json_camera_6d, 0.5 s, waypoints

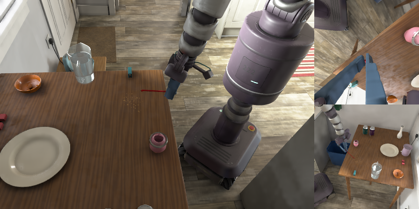R 49 -38 871, -24 62 75, -39 64 -66, 6. Camera 702, 6 -66 -75
{"arm": {"position": [0.049, -0.038, 0.871], "rotation": [0.889, 0.450, -0.087, -0.390, 0.641, -0.661], "gripper": 0.006}}

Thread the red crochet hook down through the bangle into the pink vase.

{"arm": {"position": [0.043, -0.018, 0.781], "rotation": [0.886, 0.276, -0.372, -0.461, 0.595, -0.658], "gripper": 0.000}}
